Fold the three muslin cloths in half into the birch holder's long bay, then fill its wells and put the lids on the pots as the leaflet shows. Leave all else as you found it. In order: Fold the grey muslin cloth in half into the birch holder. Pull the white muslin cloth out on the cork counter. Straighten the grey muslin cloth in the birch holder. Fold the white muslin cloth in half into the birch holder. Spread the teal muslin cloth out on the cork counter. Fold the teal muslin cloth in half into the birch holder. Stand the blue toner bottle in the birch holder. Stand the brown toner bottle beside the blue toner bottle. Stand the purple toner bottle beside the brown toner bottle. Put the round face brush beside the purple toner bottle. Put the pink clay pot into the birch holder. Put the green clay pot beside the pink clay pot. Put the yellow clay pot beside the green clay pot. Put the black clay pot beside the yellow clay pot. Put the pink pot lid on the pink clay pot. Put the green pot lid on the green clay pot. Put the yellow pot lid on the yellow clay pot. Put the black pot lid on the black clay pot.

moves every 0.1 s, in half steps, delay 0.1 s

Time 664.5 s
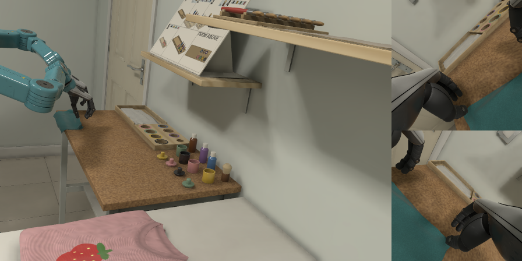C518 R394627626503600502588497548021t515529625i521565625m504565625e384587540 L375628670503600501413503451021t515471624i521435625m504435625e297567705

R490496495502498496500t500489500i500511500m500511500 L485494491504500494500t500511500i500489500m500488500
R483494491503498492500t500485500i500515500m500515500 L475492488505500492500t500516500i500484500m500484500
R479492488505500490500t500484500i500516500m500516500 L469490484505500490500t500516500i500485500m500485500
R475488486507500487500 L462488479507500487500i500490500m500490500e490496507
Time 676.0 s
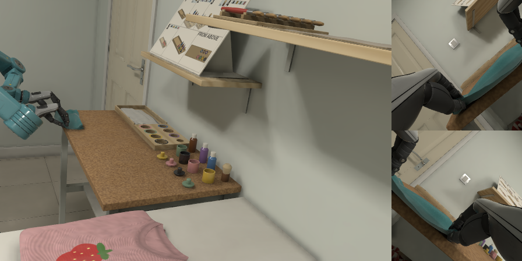C518 R378637618562571534562429535000t514536625i521549625m504549626e373609532 L355636660562571534438571465000t514461625i519450626m503453626e282605701

hold
R502498500
R502496500t502512496 L500496500
R502494500t502513496i499492497m500496498 L502494500500500502500
R500492500500500502500t502514496i499491497 L502492500
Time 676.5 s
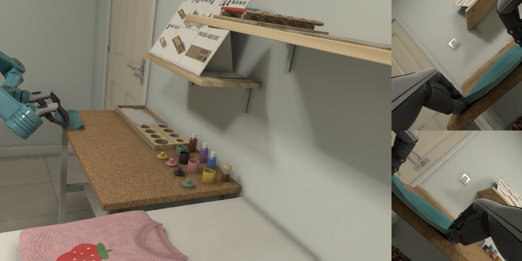C518 R378636618562571534562429535000t514537625i522549625m504549626e373609532 L355636660562571534438571465000t514461625i519450626m503453626e282605701

R502490500t502515495m500495497 L502492500
R502490500t502517495i498490496 L502492502500500502500
R502492502t502518494i498490496m501494497 L502492502
R500494502498502502500t503519493i498489495
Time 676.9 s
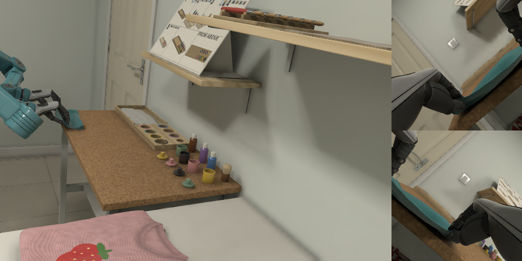C518 R379634618561571534562430535000t514537625i522548625m503549626e374608532 L356634660561572534437570465000t514461625i519450626m503453626e283604701

Rt503520493 L500498500
R500498500500500500500t503521493i497488495m501493497
hold
Rm501493496
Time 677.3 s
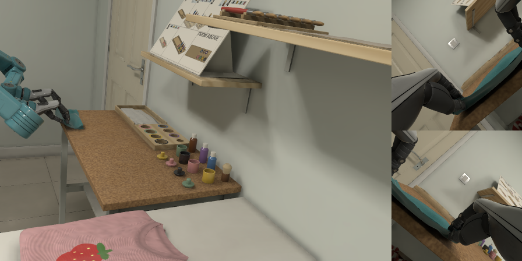C518 R379633618561572534563431535000t513538625i521548625m504549626e374608532 L356634660561572534437570465000t514461625i519450626m503453626e283604701

hold
hold
R502494500 L502494500498502502500
R504488502498500502500e508488503 L504486502
R506478504498500504500e512484505 L506478504496500502500
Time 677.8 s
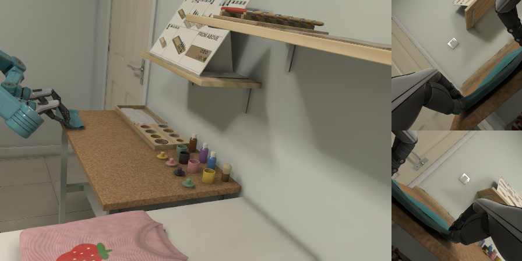C518 R379633618561572534563431535000t513538625i520549625m504549626e374608532 L356633660560573533436569465000t514461625i519450626m503453626e283604702

R506472504496500506500e512482505 L506472506496500504500e509478509
R510464505496500506500 L511464507496500506500
R515460507495500508500 L515458509497500508500
R517458511495500508500 L517456509495500508500
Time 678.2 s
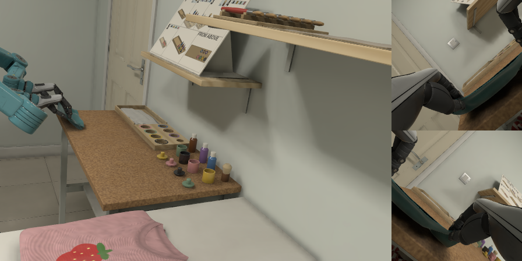C518 R381626619557575532566434536000t513538625i520549625m504549626e377604533 L358626661558575531434566464000t514461625i519450626m503453626e284600703

R519458511495500508500 L519456511495500508500
R521458512497500508500 L521458512495500508500
R523458512497500508500e517466507 L523460512497500508500e513464509
R523460512497500508500 L525460512497500508500
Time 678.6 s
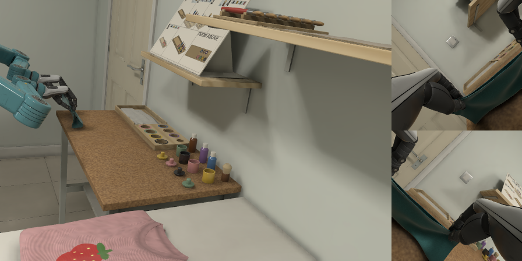C518 R385618622552580529570440538000t513538625i520549625m504549626e380599535 L362618663553580528430560461000t514461625i519450626m503453626e286594705

R523460512494500506500 L525460512495500508500
R523460512495500508500 L523460512495500508500
R523458512495500508500 L523458514497500508500
R523460512497500508500 L523458512497500508500
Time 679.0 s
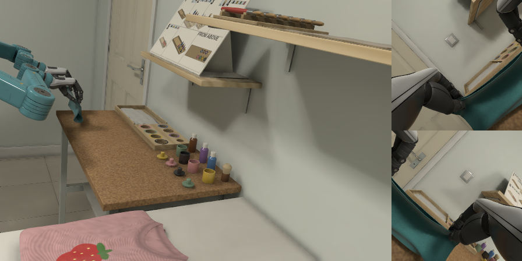C518 R389609624547584526574446540000t513538625i520549625m504549626e382593537 L367609666547584526426554459000t514461625i519450626m503453626e288587707

R523460512497500508500 L523462512495500508500
R521466512496500506500e511470509 L521466510496500506500e508470503
R517470511496498504500 L517470509496500504500
R513478507498500504500 L513478507498500504500
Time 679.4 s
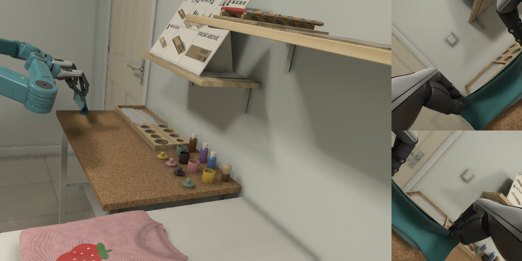C518 R394602627543587524576451542000t513538625i520549625m504549626e384587539 L371602668543587523424549458000t514461625i519450626m503453626e291581707

R508484503498500504500 L508486505498500502500
R506492502 L504492504
hold
R500500500
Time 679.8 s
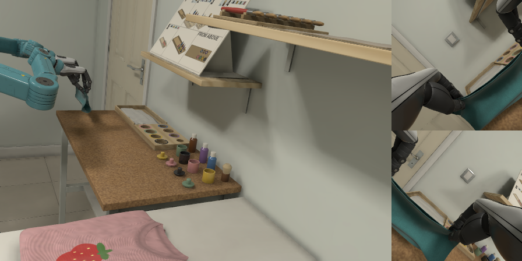C518 R395599627541588523577453543000t513538625i520549625m504549626e385584540 L372599669541588522423547457000t514461625i519450626m503453626e291579707

hold
hold
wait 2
L500500500500500502500
hold
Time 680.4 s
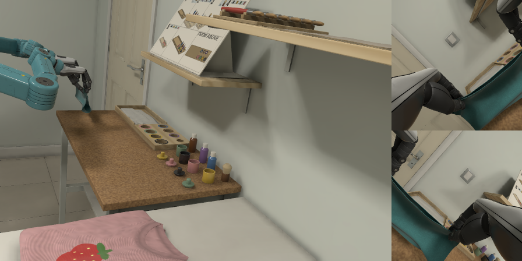C518 R395599627541588523577453543000t513538625i520549625m504549626e385584540 L372599669542588522423547457000t514461625i519450626m503453626e291579707

hold
hold
hold
hold
hold
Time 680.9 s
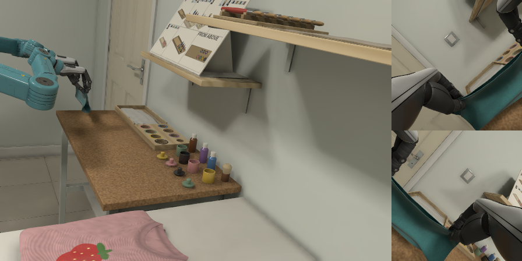C518 R395599627541588523577453543000t513538625i520549625m504549626e385584540 L372599669541589522422546457000t514461625i519450626m503453626e292579707

hold
hold
hold
hold
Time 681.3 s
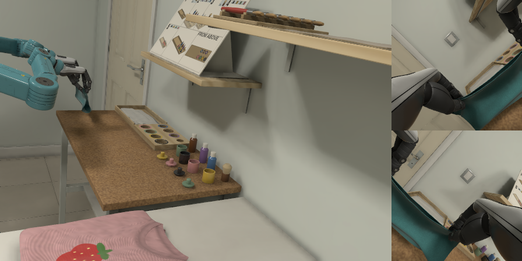C518 R395599627541588523577453543000t513538625i520549625m504549626e385584540 L372599669541589522422546457000t514461625i519450626m503453626e292579707

hold
hold
hold
hold
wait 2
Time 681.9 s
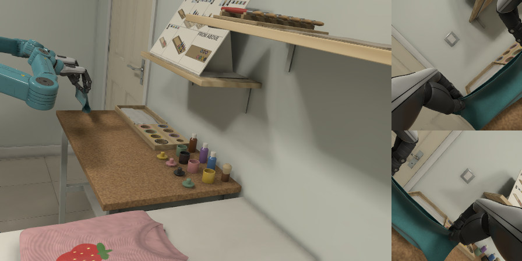C518 R395599627541588523577453543000t513538625i520549625m504549626e385584540 L372599669541589522422546457000t514461625i519450626m503453626e292579707

hold
hold
hold
hold
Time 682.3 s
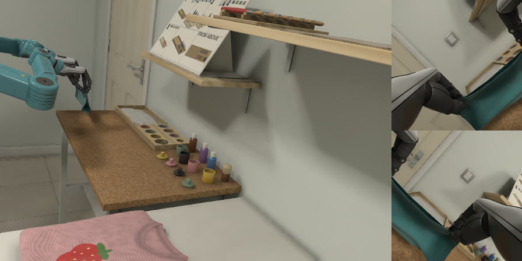C518 R395599627541588523577453543000t513538625i520549625m504549626e385584540 L372599669541589522422546457000t514461625i519450626m503453626e292579707

hold
hold
hold
hold
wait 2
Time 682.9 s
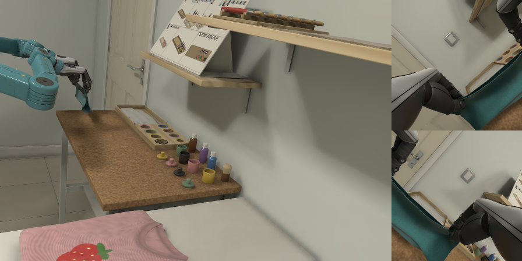C518 R395599627541588523577453543000t513538625i520549625m504549626e385584540 L372599669541589522422546457000t514461625i519450626m503453626e292579707

hold
hold
hold
hold
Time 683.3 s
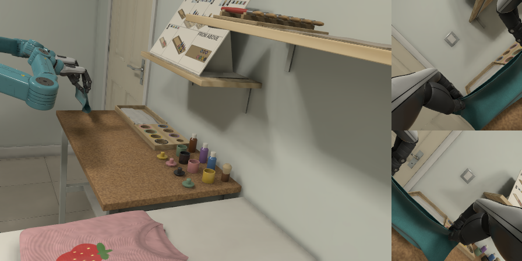C518 R395599627541588523577453543000t513538625i520549625m504549626e385584540 L372599669541589522422546457000t514461625i519450626m503453626e292579707

hold
hold
hold
hold
hold
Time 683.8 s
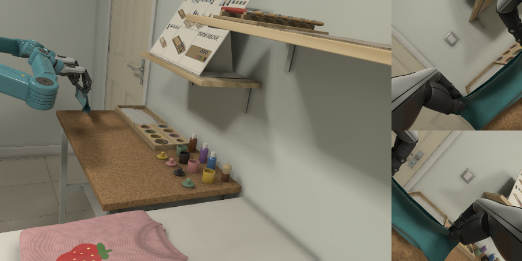C518 R395599627541588523577453543000t513538625i520549625m504549626e385584540 L372599669541589522422546457000t514461625i519450626m503453626e292579707

hold
hold
hold
hold
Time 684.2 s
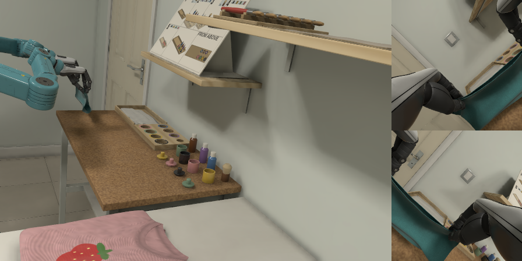C518 R395599627541588523577453543000t513538625i520549625m504549626e385584540 L372599669541589522422546457000t514461625i519450626m503453626e292579707

hold
hold
hold
hold
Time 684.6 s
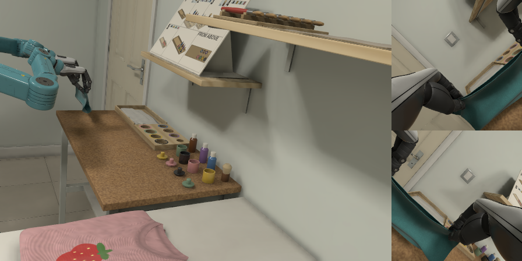C518 R395599627541588523577453543000t513538625i520549625m504549626e385584540 L372599669541589522422546457000t514461625i519450626m503453626e292579707

hold
hold
hold
hold
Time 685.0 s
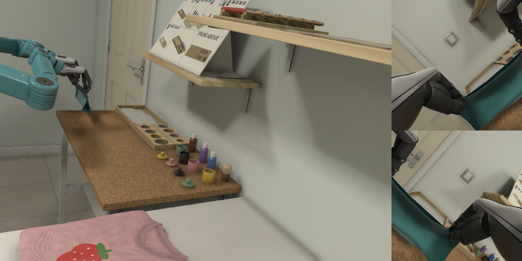C518 R395599627541588523577453543000t513538625i520549625m504549626e385584540 L372599669541589522422546457000t514461625i519450626m503453626e292579707

hold
hold
hold
hold
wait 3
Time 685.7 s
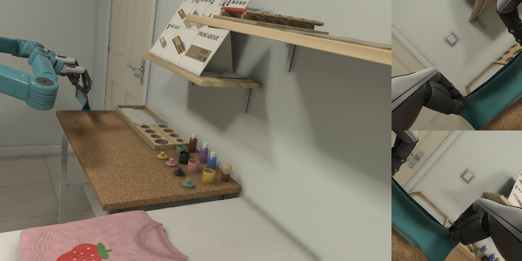C518 R395599627541588523577453543000t513538625i520549625m504549626e385584540 L372599669541589522422546457000t514461625i519450626m503453626e292579707

hold
hold
B501500500
B507499500
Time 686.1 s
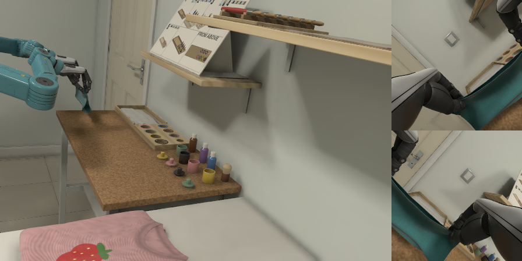C518 R395599627541588523577453543000t513538625i520549625m504549626e385584540 L373599669541589522422546457000t514461625i519450626m503453626e292579707

B518497500
B532495500
B545494499
B554493499
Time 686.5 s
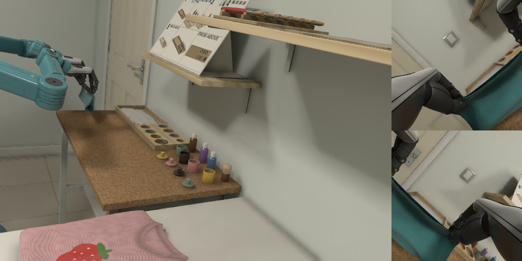C518 R405599631541588523577453543000t513538625i520549625m504549626e392584542 L382599672541588522423547457000t514461625i519450626m503453626e299579710

B557492499
B555492500
B549493500
B539494499
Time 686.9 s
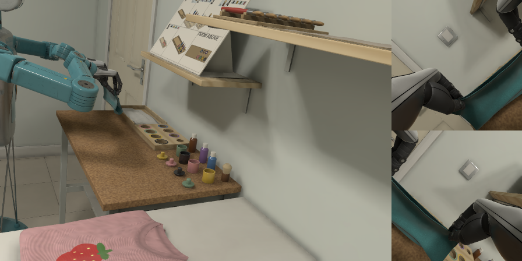C518 R428599640541588522577453543000t513538625i520549625m504549626e415585551 L406599681541589522422546457000t514461625i519450626m503453626e322579719

B526496499
B512499500
hold
hold
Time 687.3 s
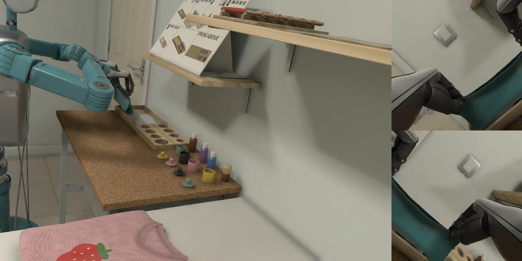C518 R438599643541588522577453543000t513538625i520549625m504549626e427584555 L415599685541589522422546457000t514461625i519450626m503453626e334579723

hold
hold
hold
hold
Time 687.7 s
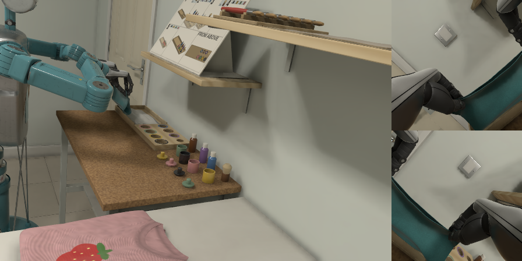C518 R437599643541588522577453543000t513538625i520549625m504549626e427584555 L414599685541589522422546458000t514461625i519450626m503453626e334579723

hold
hold
R506500506 L506500506
R513502511 L513502511
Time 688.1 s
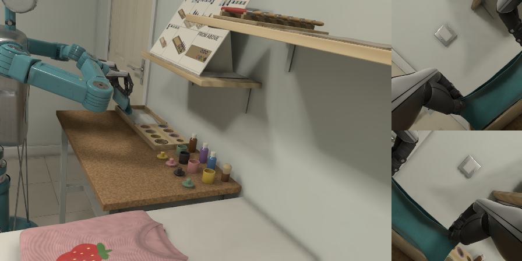C518 R437599643541588522577453543000t513538625i520549625m504549626e427584555 L415599685541589522422546458000t514461625i519450626m503453626e334579723

R521502516 L519502517
R528504520 L526504520
R534504528500500502500 L534504528
R539504533 L540504531500500502500
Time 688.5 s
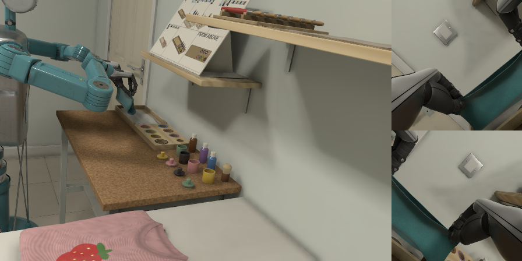C518 R442600647541588522578453543000t513538625i520549625m504549626e427585557 L419600689541589522422546457000t514461625i519449626m503453626e333579723

R543504535 L543504535
R543504533500500500500e501492520 L543504533e506494498
R543504533e500490522 L543506533498500500500e506492498
R543504535500500500500e498492524 L543506533
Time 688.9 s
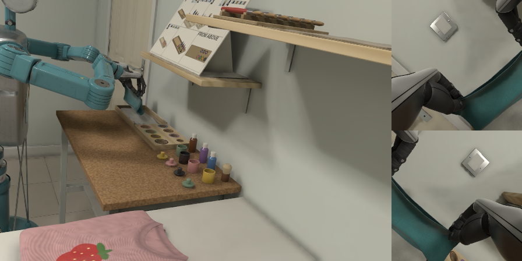C518 R452601655540589522578454543000t513538625i520549625m504549626e426583563 L429601697539589522422545457000t514461625i519449626m503453626e335578723

R543504535500500502500 L543504535
R543506535 L543504535500500500500
R543504535 L543504535
R541504533500498500500 L541506533500500500500
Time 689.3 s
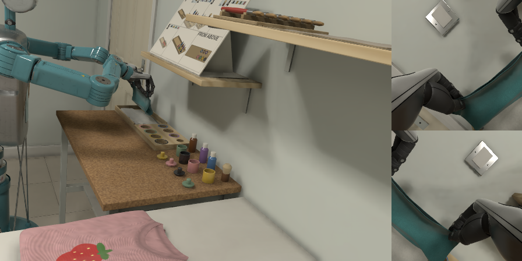C518 R460602662539590521579456543000t513538625i520549625m504549626e426583567 L437602703539590521421544457000t514461625i519449626m503453626e337578721

R536504529 L536504529
R532502524500500500500 L530502524500500500500
R523502518 L523502516
R517502513 L517502513
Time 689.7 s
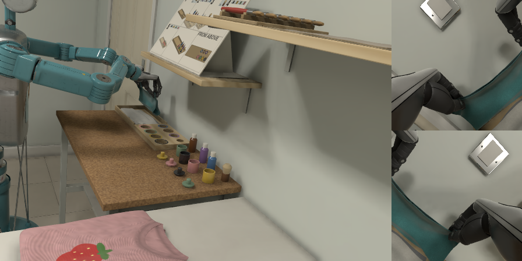C518 R468603668538590521579456543000t513538625i520549625m504549626e424582574 L445603709538590521421544457000t514461625i519449626m503453626e340578719

hold
L502500502
hold
R500500500
